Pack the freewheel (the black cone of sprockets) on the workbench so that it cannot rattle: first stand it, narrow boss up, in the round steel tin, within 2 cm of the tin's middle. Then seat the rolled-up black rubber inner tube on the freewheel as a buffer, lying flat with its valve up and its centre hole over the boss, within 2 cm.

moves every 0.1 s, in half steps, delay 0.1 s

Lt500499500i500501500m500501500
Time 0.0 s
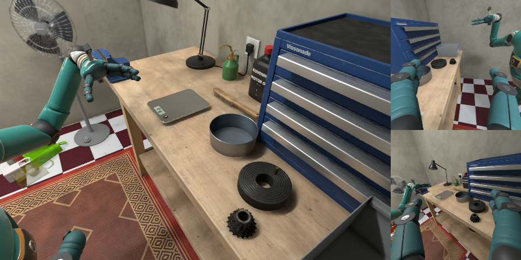C540 R492550265522507597597511477126t500425646i512574647m488574647e484612174 L441578395569509428428512432126t500575645i512426647m488426647e364628401

L508502493499496503500t500491500i500509500m500509500
L521508480501492509500t500488500i500512500m500512500
L535512465500486516500t500489500i500511500m500511500
L548516452501480521500t500492500i500511500m500511500
L557520444500476523500t500493500i500511500m500511500
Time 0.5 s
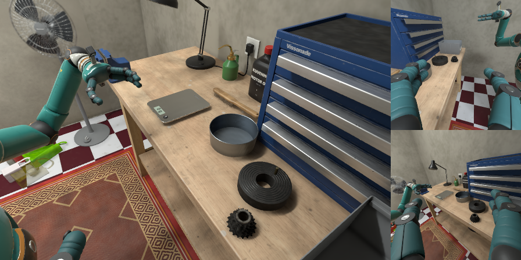C540 R492550265522507597597511477126t500425646i512574647m488574647e484612174 L447580389573515434432506427107t500563646i512439647m488439647e363628400

L563522441501476525500t500494500i500511500m500511500
L563522441501474525500t500494500i500511500m500511500
L563520438499474526500t500494500i500511500m500511500
L563520438500474528500t500493500i500511500m500511500e530450526
L563522438502474527500t500492500i500511500m500511500
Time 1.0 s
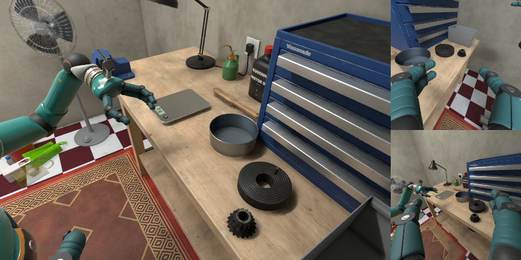C540 R492550265522507597597511477126t500425646i512574647m488574647e484612174 L464586373580535452451493413080t500553646i512455647m488455647e363621404

L564522440501474525500t500491500i500512500m500512500
L564520440499474526500t500491500i500505500m500505500
L566520439500474528500t500491500i500505500m500505500e610454504
L566520439502474527500t500490500e624464488
L566520439501474525500t500497499i500505499m500505499
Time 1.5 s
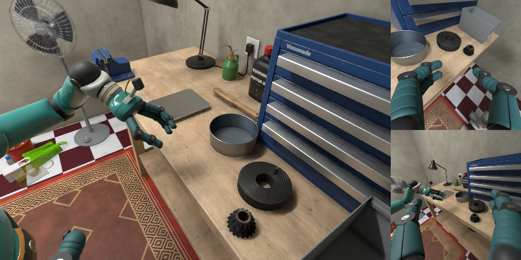C540 R492550265522507597597511477126t500425646i512574647m488574647e484612174 L481593357578556472476485404056t500540646i512467647m488467647e383607409

L564520440501474525500t500485497i500514497m500514497
L564522440500474528500t500497499i500502499m500502499
L566522439500474528500t500486497i500507498m500507498
L566522439502474527500t500502501i500493501m500493501
L564522440502474527500
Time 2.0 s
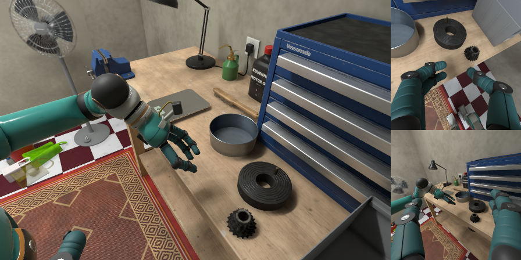C540 R492550265522507597597511477126t500425646i512574647m488574647e484612174 L499600341566574490505483402034t500527644i512475645m488475645e417597397

L564526440501474525500
L564530440501476525500e579478410
L557530447500478523500e567482413
L549530454501480521500e552482420
L539528465500484516500
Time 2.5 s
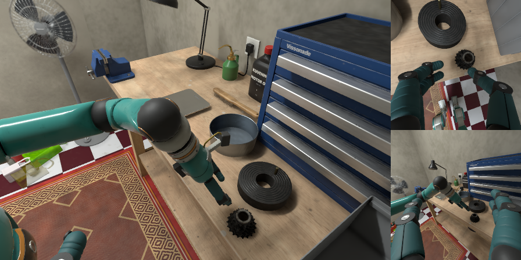C540 R492550265522507597597511477126t500425646i512574647m488574647e484612174 L515608326547588505531489406045t500531645i512469646m488469646e440589374

L530522472500488512500
L518516484500492507500
hold
L500502500
L498500501500500500500
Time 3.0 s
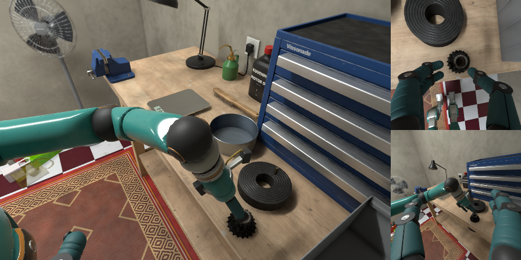C540 R492550265522507597597511477126t500425646i512574647m488574647e484612174 L520612321539592509539492408045t500531645i512469646m488469646e446587362

L500500500
hold
Lt500499500
L503504505t500495500i500508500m500508500
L509510511i500510500m500510500
L513514513t500495500i500504500m500504500
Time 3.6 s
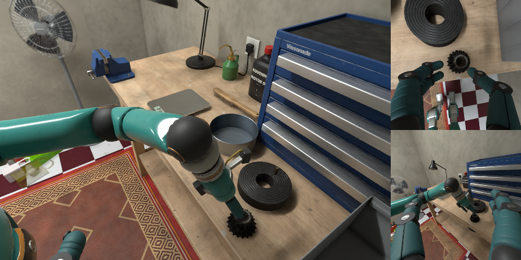C540 R492550265522507597597511477126t500425646i512574647m488574647e484612174 L521612321539592509539492408043t500530645i512470646m488470646e446587362

L513516513t500495500i500504500m500504500
L513516513t500495500i500503500m500503500
L512516512t500492498i500507499m500507499
L510518508t500499500i500502500m500502500
L505520504t500491497i500507498m500507498
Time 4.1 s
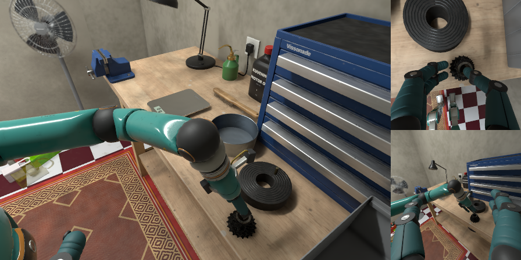C540 R492550265522507597597511477126t500425646i512574647m488574647e484612174 L524616325539592509539492408025t500522645i512479646m488479646e446588363

L501520502t500502501i500498501m500498501
L500518500i500498501m500498501
L501514502
Lt500504501
Lt500502501
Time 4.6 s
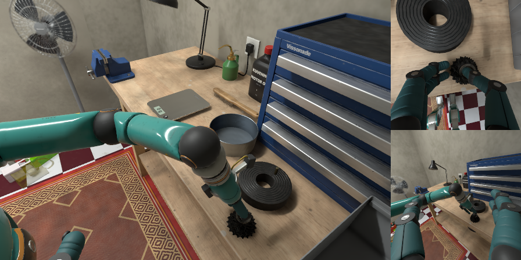C540 R492550265522507597597511477126t500425646i512574647m488574647e484612174 L525621325539592509539492408025t500522645i512480646m488480646e445591363

Li500501500m500501500
Li500505500m500505500
hold
Lt500500499i500505500m500505500
Li500505500m500505500
Li500505500m500505500
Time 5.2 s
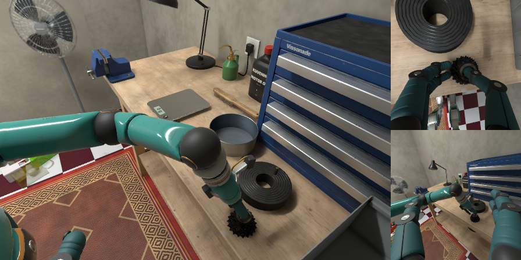C540 R492550265522507597597511477126t500425646i512574647m488574647e484612174 L525621326539592509539492408022t500523646i512484647m488484647e445591363

Li500505500m500505500
Lt500501501i500505500m500505500
Li500505500m500505500
Li500505500m500505500
Lt500499500i500501500m500501500
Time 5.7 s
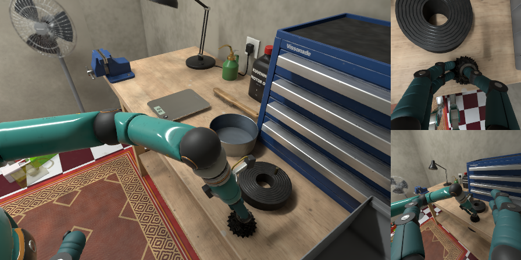C540 R492550265522507597597511477126t500425646i512574647m488574647e484612174 L525621326539592509539492408015t500523645i512491647m488491647e445591363

Lt500489497i500507497m500507497
Lt500478491i500515492m500515492
Lt500479491m500515492
Lt500488495i500506497m500512494
Lt500486494i500509495m500514493
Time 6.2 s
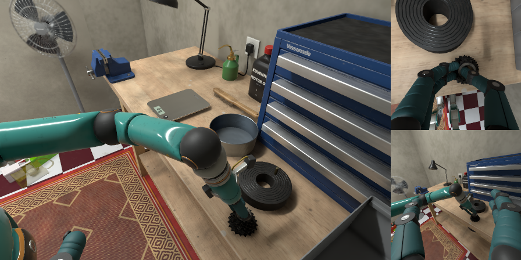C540 R492550265522507597597511477126t500425646i512574647m488574647e484612174 L525621326539592509539492408003t500517644i512498644m488494646e445591363

Lt500483493i500512494m500517492
Lt500481492i500513493m500518491
Lt500481491i500514492m500519490
Lt500477488i500517490m500522488
L502496499t500473486i500520488m500525486
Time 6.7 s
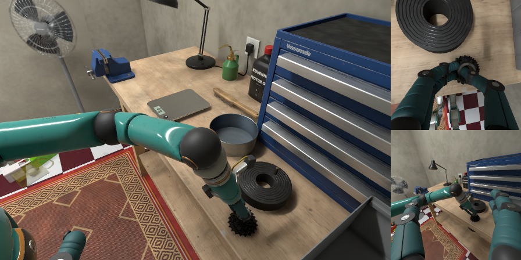C540 R492550265522507597597511477126t500425646i512574647m488574647e484612174 L525621326539592509539492408003t500517644i512498644m488495646e445591363

L500494500t500472485i500521487m500526485
L500488500
L500482500i500522486
L500474500
L500470500
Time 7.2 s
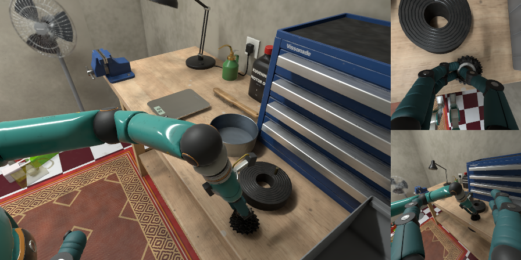C540 R492550265522507597597511477126t500425646i512574647m488574647e484612174 L525619326539592509539492408001t500515643i512499644m488495646e445590363

L498458501
L499448503
L501444521
L502444550e494474518
L503454575500498500500
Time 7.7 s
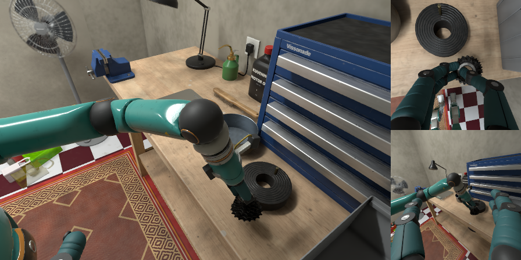C540 R492550265522507597597511477126t500425646i512574647m488574647e484612174 L525607329539592509539492408001t500515643i512499645m488495646e446582363

L504474591501496502500
L505486597502496503500t500474486i500523485
L505496597
L505498597501498502500
L504500600502496503500
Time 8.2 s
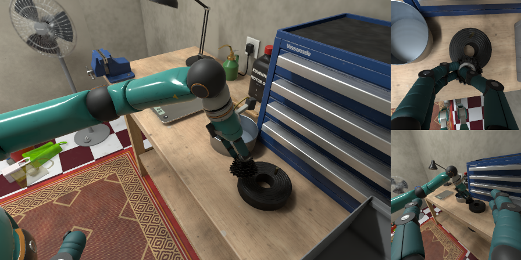C540 R492550265522507597597511477126t500425646i512574647m488574647e485612174 L526602354536592511542494409001t500515644i512499645m488495646e442578371

L505498597504496502500
L505496597504496502500
L505498597504496502500
L505498597
L506500587501498502500
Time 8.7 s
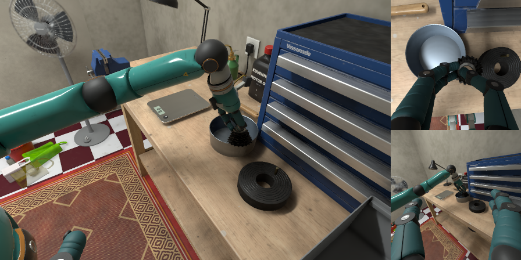C540 R492550265522507597597511477126t500425646i512574647m488574647e485612174 L528602382533593515545498411001t500515644i512499645m488495646e439574376

L504502572502496503500
L504506556
L504506545t500475487i500524484
L500506528
L501500509502500499500
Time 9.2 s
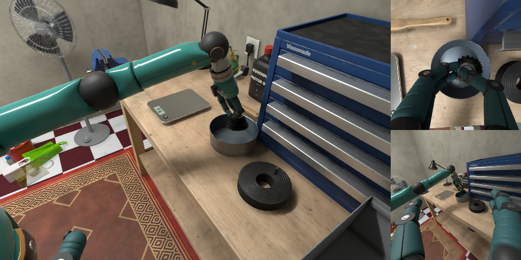C540 R492550265522507597597511477126t500425646i512574647m488574647e485612174 L529604399531594516547500412001t500515644i512499645m488496646e441569372

hold
hold
L498500501
L494512506
L492528510
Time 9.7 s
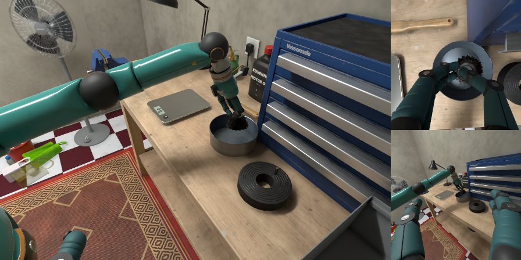C540 R492550265522507597597511477126t500425646i512574647m488574647e485612174 L529604400531594517547501412001t500515644i512499645m488496646e441570372

L492540507
L497546502
L499546498i500524483
L499540498498500501500
L498530501
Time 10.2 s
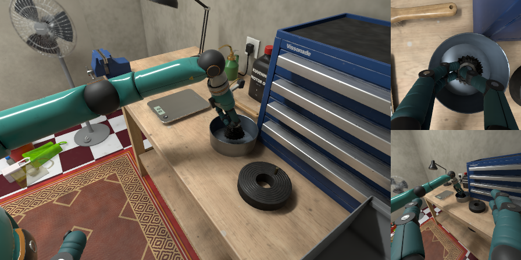C540 R492550265522507597597511477126t500425646i512574647m488574647e485612174 L528616401531594517547501412001t500515644i512499645m488496646e438578378

L500518500
L500508500
hold
hold
Li500525482
L500504500t500481491i500519487m500520489
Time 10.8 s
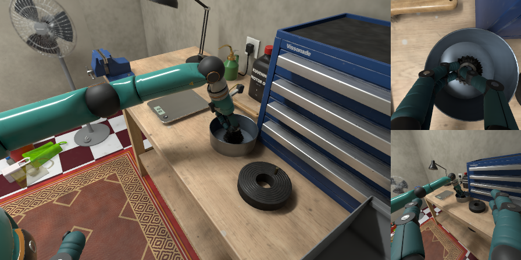C540 R492550265522507597597511477126t500425646i512574647m488574647e485612174 L528619401531594517547501412001t500515644i512499644m488496646e438580378

Lt500493497i500507496m500507497
Lt500501500i500499500m500499500
Lt500501500i500497500m500498500
Lt500502500i500496501m500496500
Lt500503500i500495501m500496500
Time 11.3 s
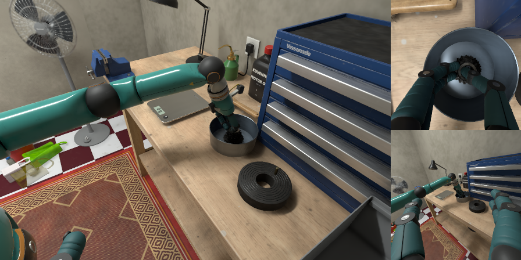C540 R492550265522507597597511477126t500425646i512574647m488574647e485612174 L528620401531594517547500412005t500518644i512499644m488494646e438580378

Lt500505500i500487501m500488500
Lt500506501i500487502m500490501
L500500500t500505501
Lt500502501i500494501
hold
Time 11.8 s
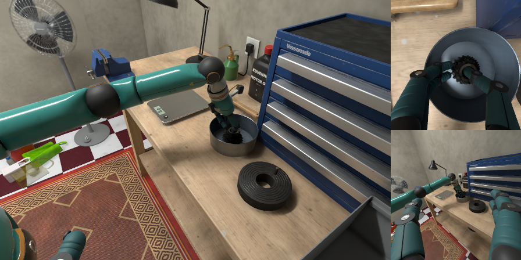C540 R492550265522507597597511477126t500425646i512574647m488574647e485612174 L527620401531594516547500412023t500524645i512485646m488484646e438580378

Lm500498500
Lt500502501m500498500
Lm500497500
hold
hold
hold
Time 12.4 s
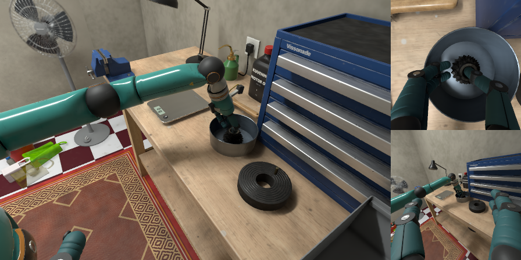C540 R492550265522507597597511477126t500425646i512574647m488574647e485612174 L528620401531594516547500412025t500524646i512482647m488482647e438580378

hold
Lm500497501
hold
hold
hold
hold
Lt500502500
hold
hold
Lt500502501
hold
Lt500502501
hold
hold
hold
Lt500502500
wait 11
Lt500501500
hold
hold
hold
hold
hold
L500500500
L499492498
L500482496m500498500
L499472491t500499500m500499500
L498468489t500506500i500492500m500494500
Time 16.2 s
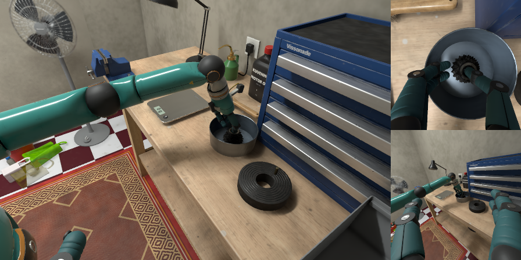C540 R492550265522507597597511477126t500425646i512574647m488574647e485612174 L527618400530594517547500412027t500526645i512482647m488480647e438579378

L498466489t500514500i500484500m500486500
L499470491i500483500m500485500
L500482493t500507500
Lt500501500
L500500500
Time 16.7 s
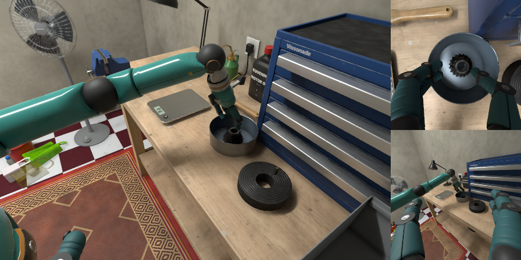C540 R492550265522507597597511477126t500425646i512574647m488574647e485612174 L527611398531594516547500412055t500538645i512466647m488466647e438575378

hold
L500496500
L500482500
L501462497502500499500
L504448479503502498500
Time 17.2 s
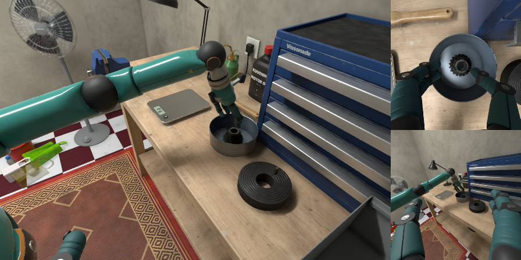C540 R492550265522507597597511477126t500425646i512574647m488574647e485612174 L527608398531594516547500412056t500537646i512464647m488464647e438574377

L509446457503506498500e507480481
L515472435509516495500e502506496
L517500420514524489500e493532516
L515516416515526486500e493540519
L517520415515528486500e496536509
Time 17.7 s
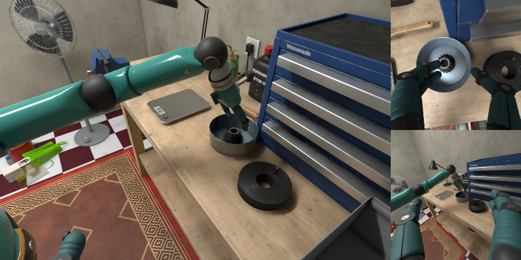C540 R492550265522507597597511477126t500425646i512574647m488574647e485612174 L531600382539590520535506406056t500537646i512464647m488464647e438574376

L518526417513528487500e501534502
L517528420514528489500
L514530431513524490500
L510530443510520489500
L509526457508516493500
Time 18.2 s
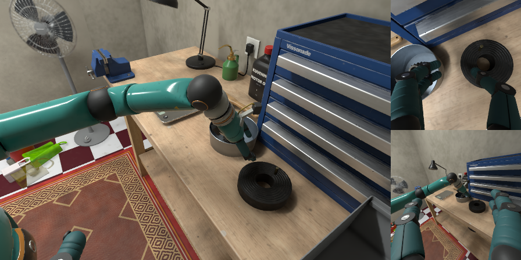C540 R492550265522507597597511477126t500425646i512574647m488574647e484612174 L535608361553582520512516402056t500537646i512464647m488464647e438582377

L506520468506512494500
L503512482502508496500
L501504495
L501500502500500500500
hold
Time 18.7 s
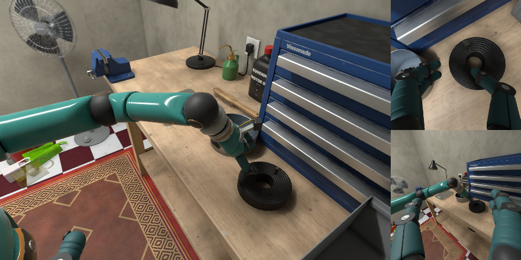C540 R492550265522507597597511477126t500425646i512574647m488574647e484612174 L536611356558579519505519402056t500537646i512464647m488464647e438586377

L503502501
L514518501
L527534502
L531542505
L529538506
L523530507
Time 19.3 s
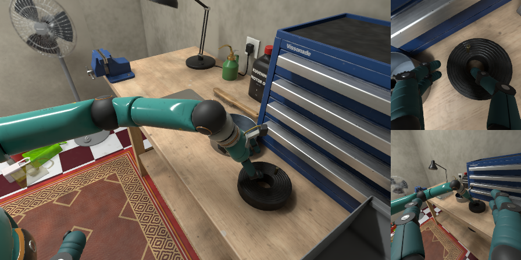C540 R492550265522507597597511477126t500425646i512574647m488574647e484612174 L541617356558580519505519402056t500537646i512464647m488464647e440588373

L516522504
L507512503
L503504501
hold
Lt500496500i500504500m500505500
